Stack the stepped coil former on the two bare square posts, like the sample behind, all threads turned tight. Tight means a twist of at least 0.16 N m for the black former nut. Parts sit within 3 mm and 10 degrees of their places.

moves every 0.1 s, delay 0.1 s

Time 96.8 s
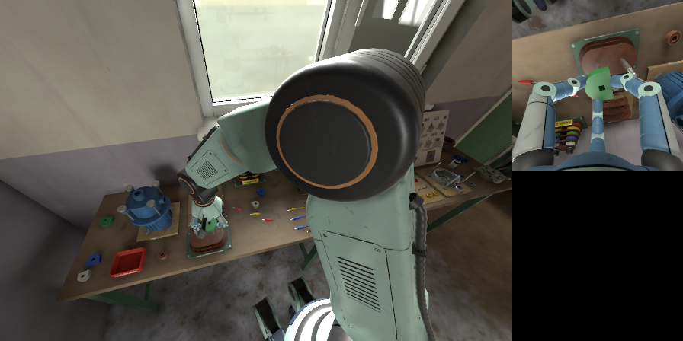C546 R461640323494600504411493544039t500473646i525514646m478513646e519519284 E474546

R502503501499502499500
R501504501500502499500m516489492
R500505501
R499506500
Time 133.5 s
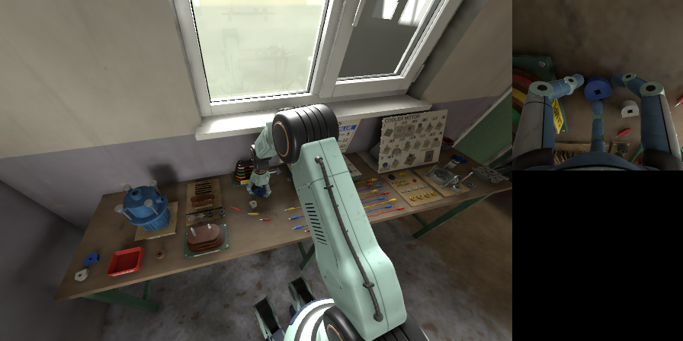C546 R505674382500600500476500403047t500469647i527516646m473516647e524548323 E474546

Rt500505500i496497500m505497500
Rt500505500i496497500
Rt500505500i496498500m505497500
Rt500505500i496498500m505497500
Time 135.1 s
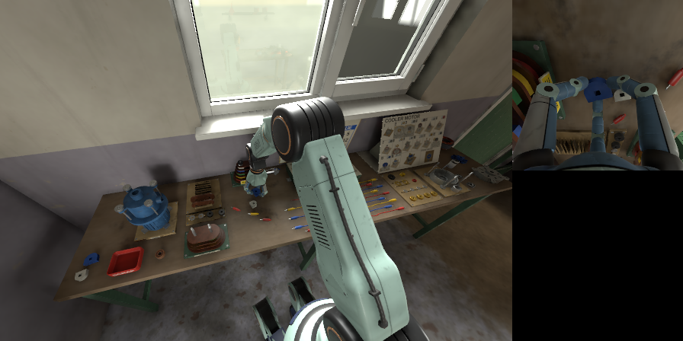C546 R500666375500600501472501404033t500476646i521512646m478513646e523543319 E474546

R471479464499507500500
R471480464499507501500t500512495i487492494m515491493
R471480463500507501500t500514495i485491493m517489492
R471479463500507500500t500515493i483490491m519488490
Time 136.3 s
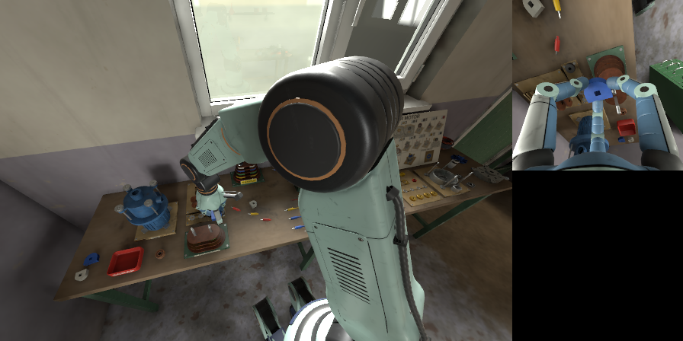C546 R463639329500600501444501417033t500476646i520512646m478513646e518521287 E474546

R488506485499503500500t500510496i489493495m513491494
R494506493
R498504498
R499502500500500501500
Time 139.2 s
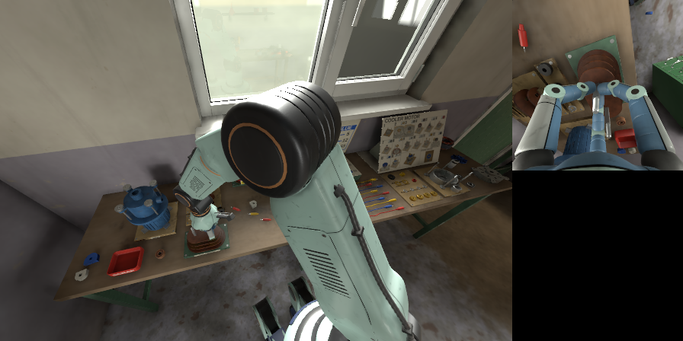C546 R458655323500600502442502418005t500488643i507504641m492506642e508527291 E474546

Rt500496500i504502500m497502500
R500501500t500487502i513507502m489505502
Rt500486503i518509504m483507504
Rt500488503i514508504
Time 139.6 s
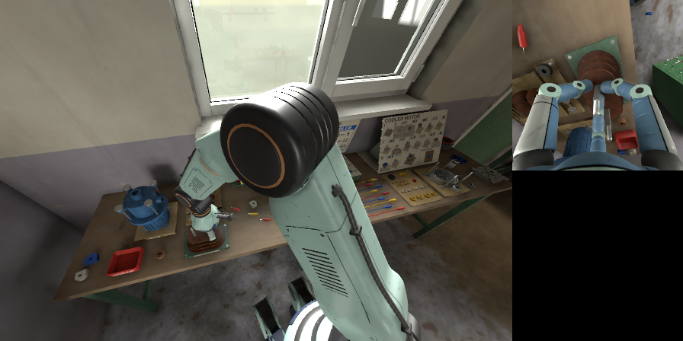C546 R458656322500600502443502418021t500480644i514509643m486510643e507528291 E474546

Rt500493502
Ri503502501
Ri502501501
Rt500499500i502501501
Rt500499500i503501501
hold
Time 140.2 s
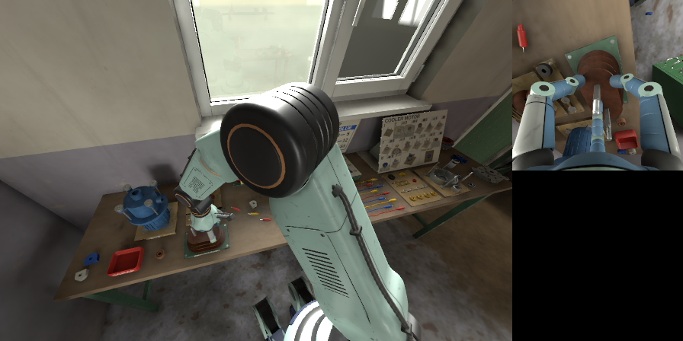C546 R458656322500600502443502418045t500469646i526515646m474515646e507528291 E474546

Ri503501501
hold
R500498500i502502501
R500493500
R500484500i500501500
R501475500i499499500
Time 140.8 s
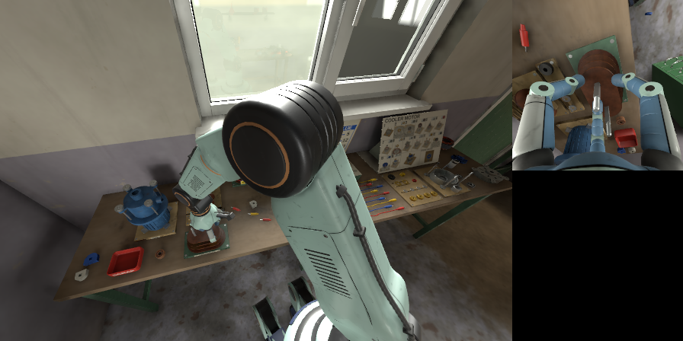C546 R458654322500600502443502418046t500469647i528516647m474515646e508527290 E474546

R500468500
R500465500
R500468500
R500476500
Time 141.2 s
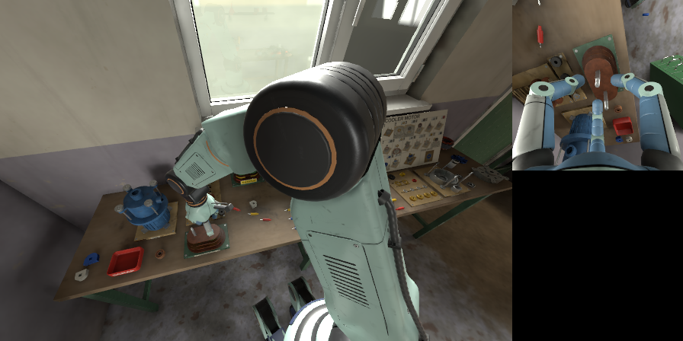C546 R458640323500600502443502418046t500469647i527515647m474515646e514522286 E474546

R500487500
hold
R500499500
hold
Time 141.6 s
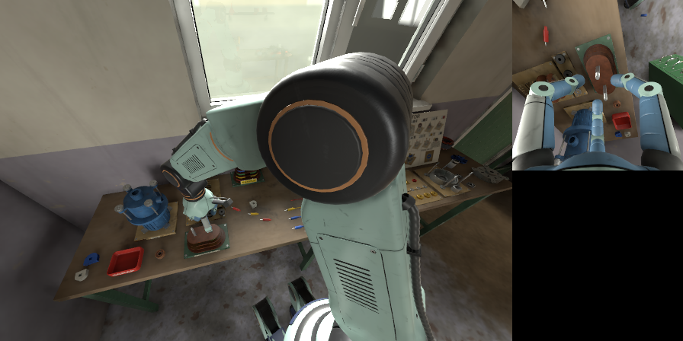C546 R458634322500600502443502418046t500469647i527515647m474515646e517520283 E474546

hold
B499500502
B498501508
B495501517
B492502526
B490502535
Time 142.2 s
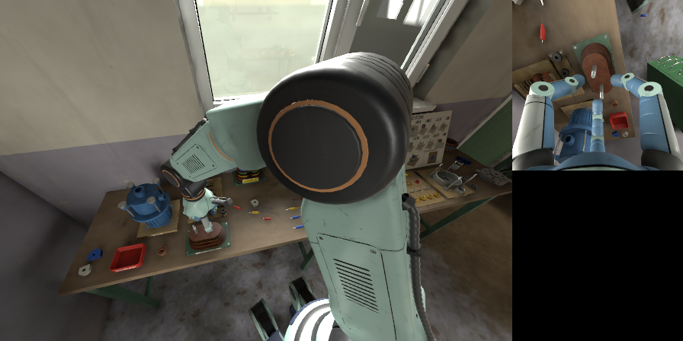C546 R458635322500600502443502418046t500469647i527515647m474515646e517520283 E474546

B488502543
B485503550
B483503557
B482503563
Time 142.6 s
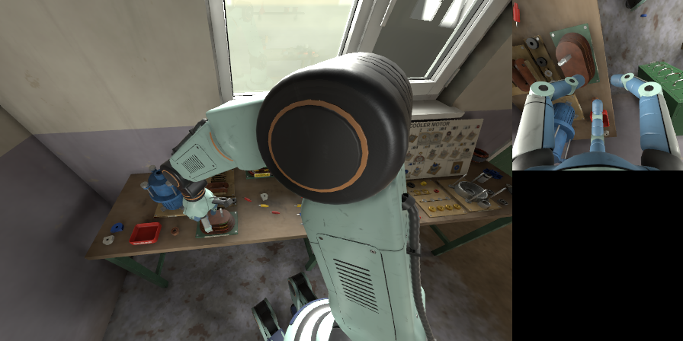C546 R458635322501600502443502418046t500469647i527515647m474515646e517520283 E474546

B480503568
B478503573
B478503576
B477504579
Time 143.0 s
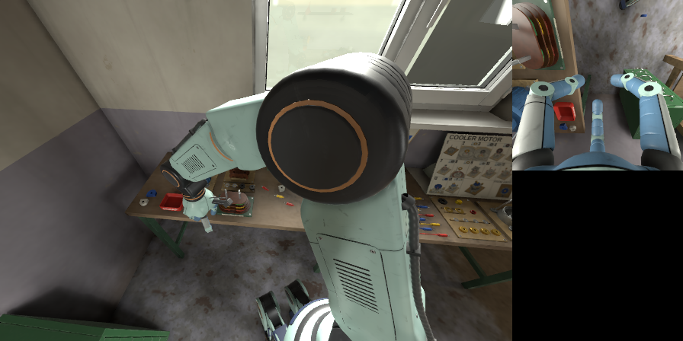C546 R458635322501600502443502418046t500469647i527515647m474515646e517520283 E474546

B477504580
B476504581
B476503580
B477503579
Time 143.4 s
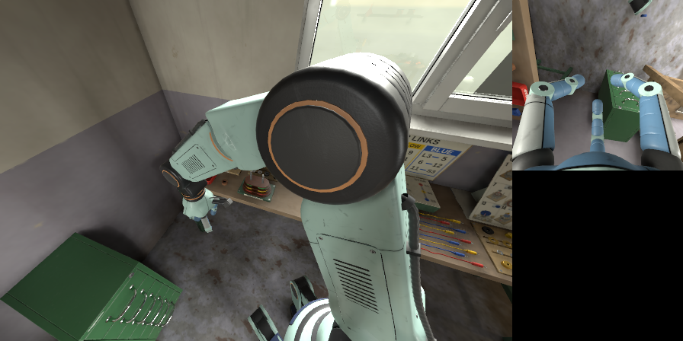C546 R458635322501600502443502418046t500469647i527515647m474515646e517520283 E474546

B478503576
B479504573
B480504569
B481503564
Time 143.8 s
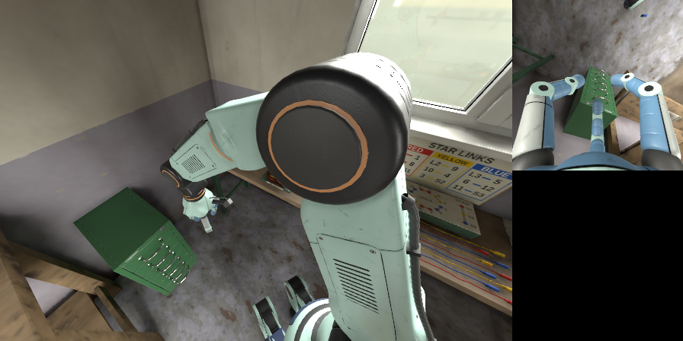C546 R458635322501600502443502418046t500469647i527515647m474515646e517520283 E474546

B483502558
B485502550
B488503542
B490502535
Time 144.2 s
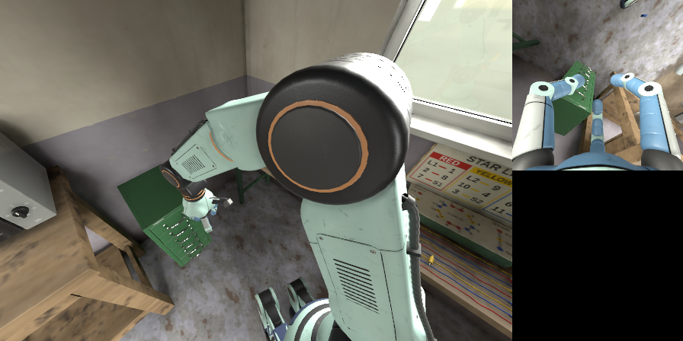C546 R458634322501600502443502418046t500469647i527515647m474515646e517520283 E474546

B492502526
B495501518
B498500509
hold
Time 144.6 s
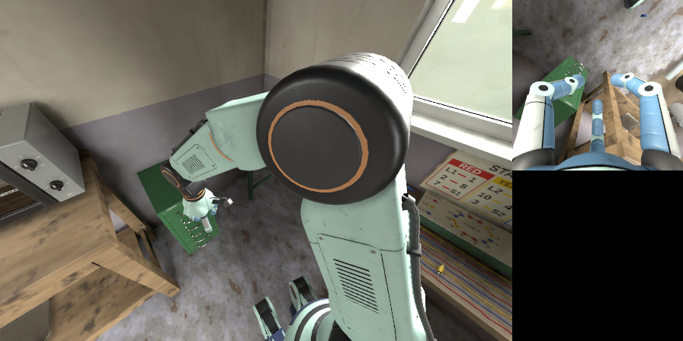C546 R458634323500600502443502418046t500469647i527515647m474515646e517520284 E474546

hold
hold
hold
R500502500
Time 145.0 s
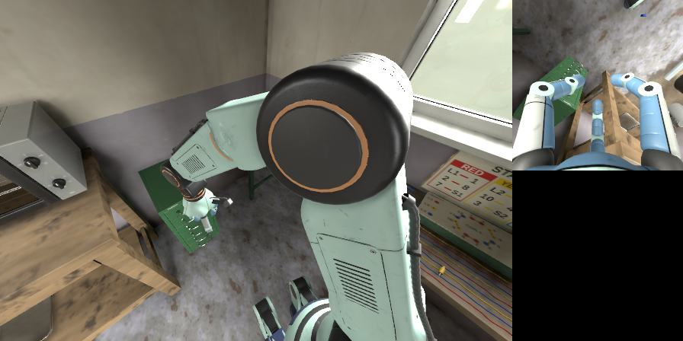C546 R458635322500600502443502418046t500469647i527515647m474515646e517520283 E474546

R500507500e500506500
R500513500e500513501
R500519500e500518501
R500524500e499521503
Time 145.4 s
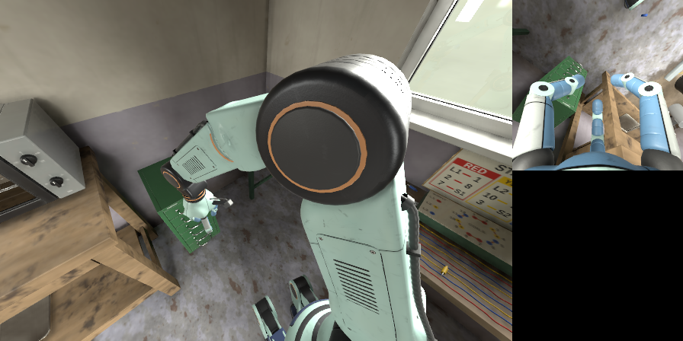C546 R458635322500600502443502418046t500469647i527515647m474515646e517519283 E474546

R500526500e498522503
R500522500e500521503
R500520500e501520502
R500520500e501521503
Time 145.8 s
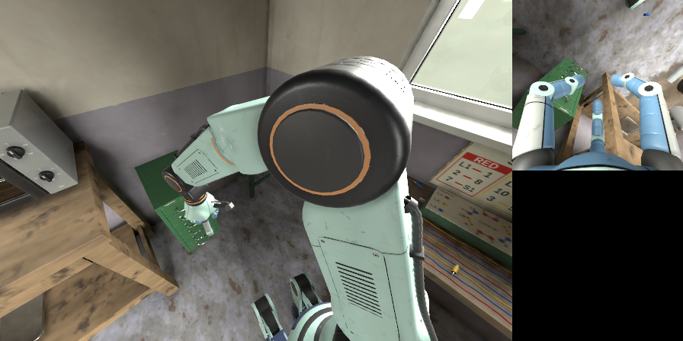C546 R459637320500600502443502418046t500469647i527515647m474515646e518519283 E474546

R499521501e501521503
R500521501e501521503
R500520500e501521503
R500519500e502520502
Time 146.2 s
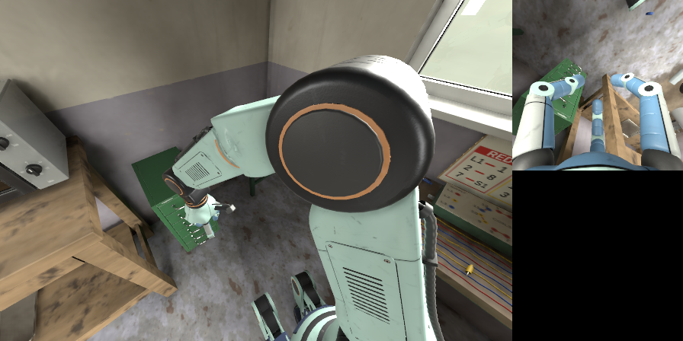C546 R460636318500600502443502418046t500469647i527515647m474515646e519518281 E474546

R500519500e502520502
R500518500e502520502
R500518500e502519502
R500518500e501518502
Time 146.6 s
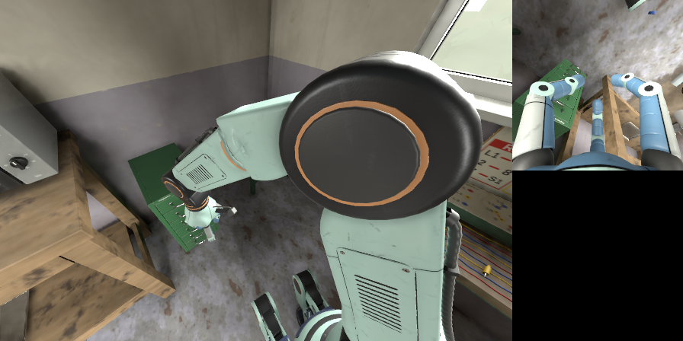C546 R462635315500600502443502418046t500469647i527515647m474515646e522517279 E474546

R500517499e501517502
R500513499e503515501
R500507499e502509500
hold
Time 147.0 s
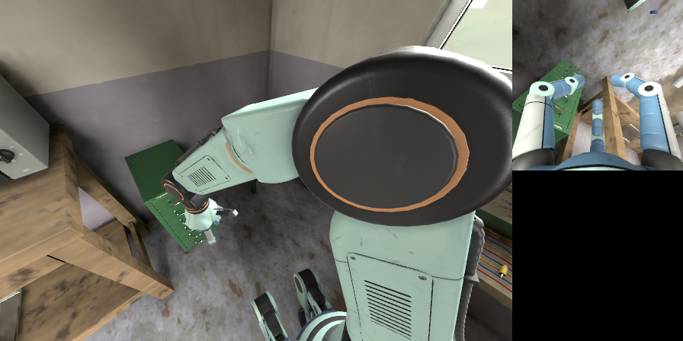C546 R463633312500600502443502418046t500469647i527515647m474515646e523517278 E474546

R500501500
hold
hold
hold
E506501
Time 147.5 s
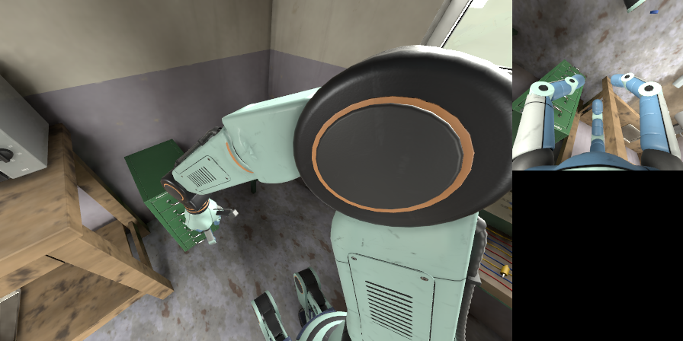C546 R463633312500600502443502418046t500469647i527515647m474515646e524517278 E474546

E523506
E550512
E581520
E609526
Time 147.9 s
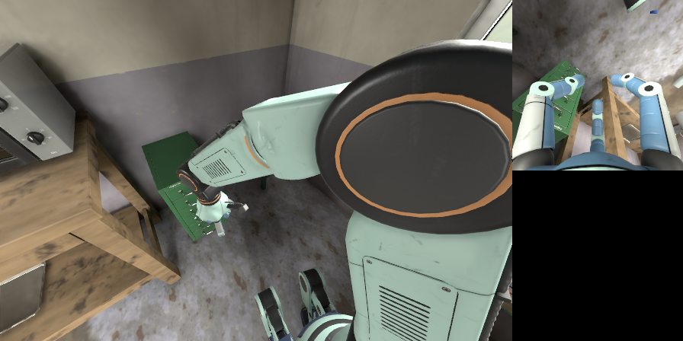C548 R474633317501600502433502426046t500469647i527515647m474515646e529517275 E482548

E633532
E650536
E660539
E662539
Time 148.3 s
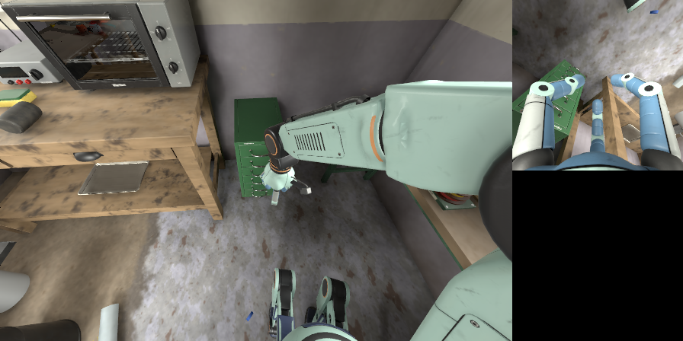C556 R525630320501600501403502475046t500469647i527515647m474515646e548514254 E515556

E656538
E641534
E620529
E593523
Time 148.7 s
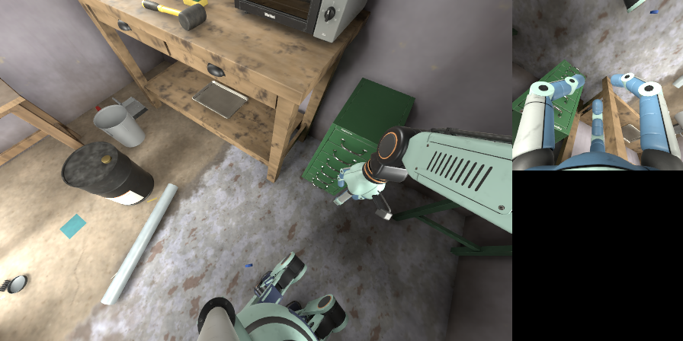C565 R573628289502600500409502541046t500469647i527515647m474515646e551512223 E553565

E561515
hold
hold
hold
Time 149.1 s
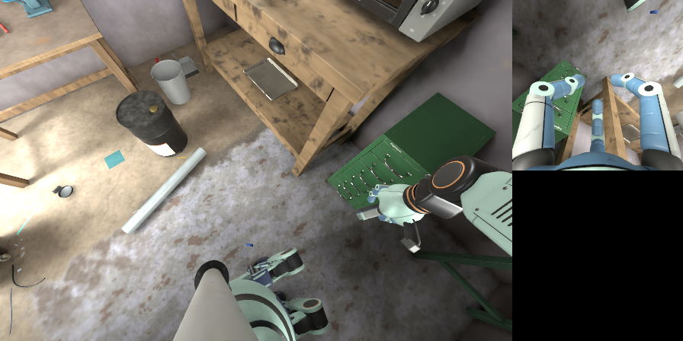C569 R585627269502600499423502563046t500469647i527515647m474515646e546511211 E568569

hold
hold
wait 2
R497504502500499500500t500495500i504503500m495503501
R493508505500497500500
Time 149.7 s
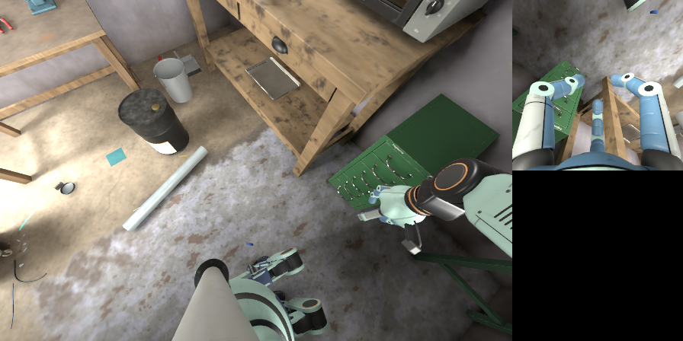C569 R585627268502600500423502564046t500469647i527515647m474515646e546511211 E569569

R488514509500493500500
R484521512500491500500
R478528517500488501500
R473533521500486501500
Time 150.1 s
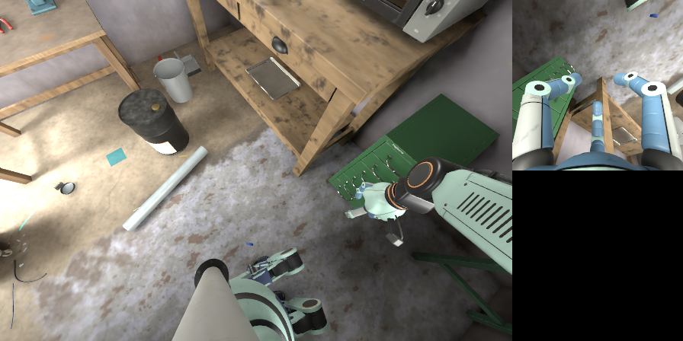C569 R579635273502600499416502555055t500464647i531518647m469518647e547513215 E569569

R471536523500484500500
R470537524501484500500
R469537524501484501500
R469537523500483501500
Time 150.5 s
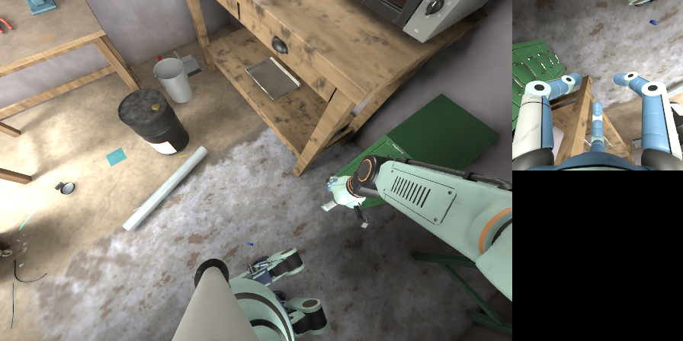C569 R566651283501600500406501533056t500464647i531518647m469518647e549519227 E569569

R469538521500483501500
R468538519501483500500
R467539515501482500500
R466539511501481501500
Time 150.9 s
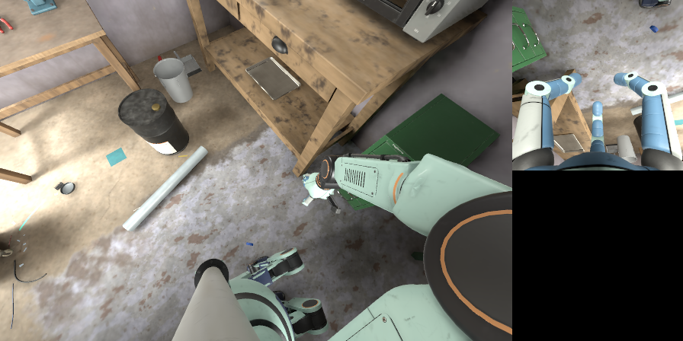C569 R552667292501600500400501507056t500464647i531518647m469518647e548530243 E569569

R465539507500480501500
R464540503500480500500
R464540501501480500500
R464540500501479500500
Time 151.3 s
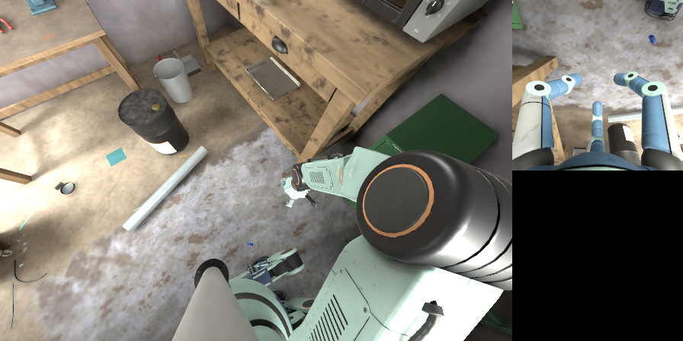C569 R536685294500600499403500477056t500464647i531518647m469518647e543542256 E569569

R464540500500479500500
R464540500500480500500
R465539500501480500500
R466539498501480500500
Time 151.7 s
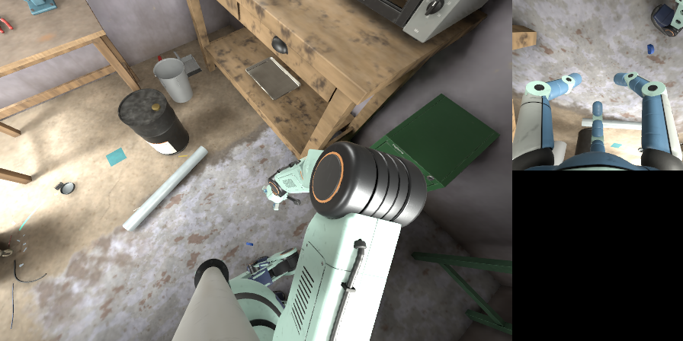C569 R520703294500600499415500448056t500464647i531518647m469518647e535556267 E569569

R468538494501481500500
R471537490500482500500
R475535486500483500500
R479533482501485500500
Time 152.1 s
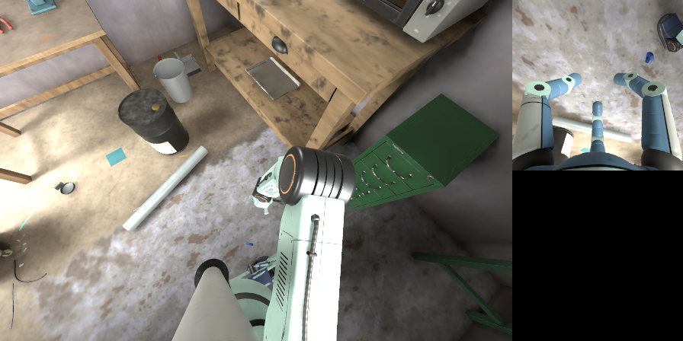C569 R507720290500600499433500425056t500464647i531518647m469518647e526571275 E569569

R480532479501486501500
R481532478500485501500
R482532477500485500500
R482532477501486500500
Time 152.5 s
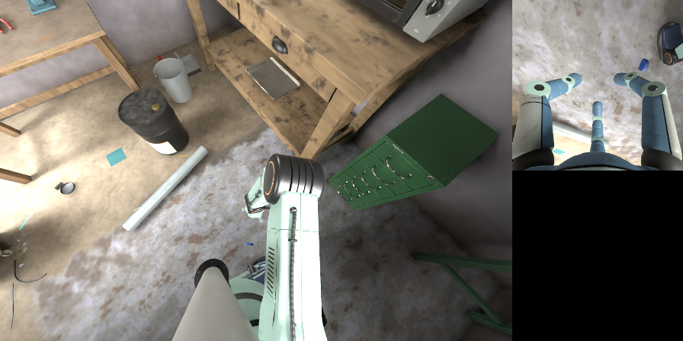C569 R498734280500600499452499412056t500464647i531518647m469518647e519584278 E569569

R483532477501487500500
R485531476500487500500
R487528475500488500500
R490526475500490500500
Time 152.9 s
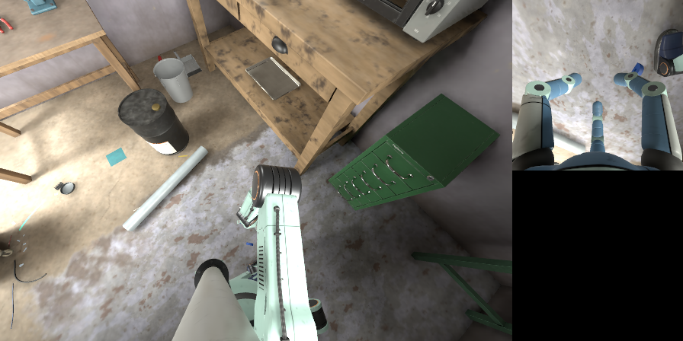C569 R491748269500600500470500404056t500464647i531518647m469518647e512599279 E569569

R493525474500492500500
R496523472501494500500
R498521472501495500500
R500519473500496500500
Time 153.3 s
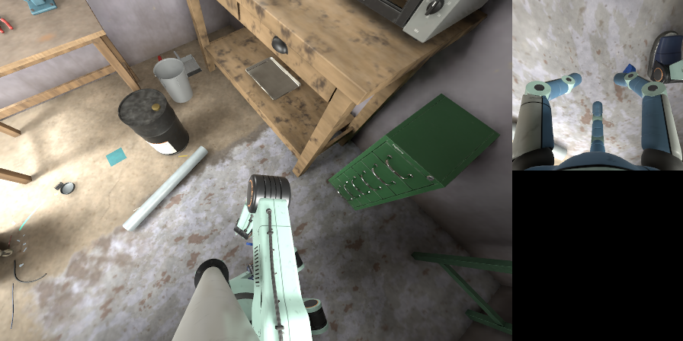C569 R488759257500600500482500402056t500464647i531518647m469518647e508611277 E569569

R501517475500497500500
R502514478500498500500
R502511482
R502509486500499500500
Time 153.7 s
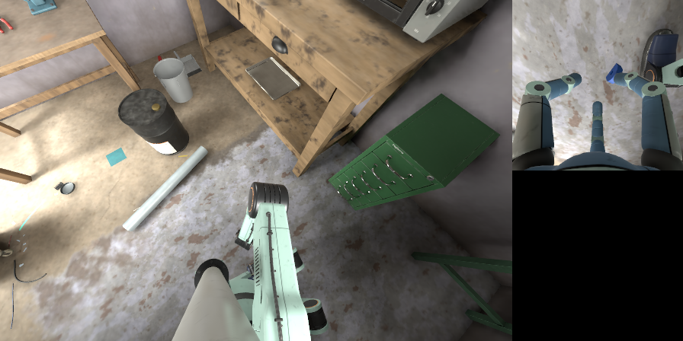C569 R489766247500600500486500401056t500464647i531518647m469518647e509621275 E569569

R502507490
R502505494
R501503496
hold
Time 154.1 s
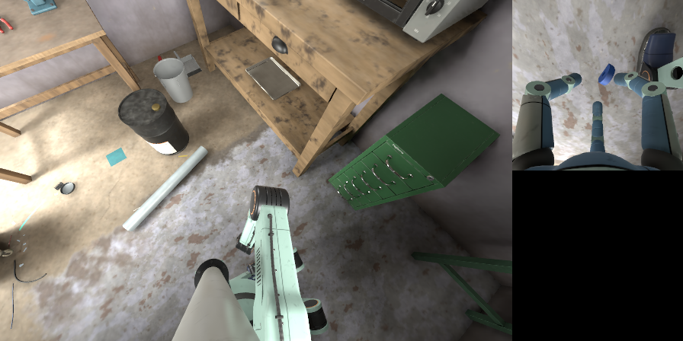C569 R489768243500600500487500401056t500464647i531518647m469518647e510626273 E569569

R500501500
hold
hold
hold
R501502498500501500500
